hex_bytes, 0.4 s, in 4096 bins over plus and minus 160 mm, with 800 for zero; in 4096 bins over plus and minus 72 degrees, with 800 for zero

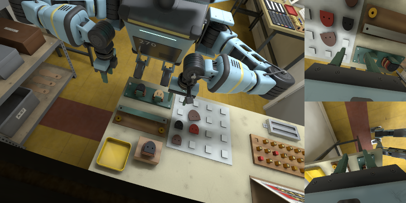R -122 540 462, 0 100 0, 23 0 97, 46. L 196 550 366, 2 100 -1, -97 2 23, 59. Base. Camera 650, 13 84 53, 99 -15 0

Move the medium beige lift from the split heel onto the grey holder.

80080080080080080095E605B61863800800800777800800800
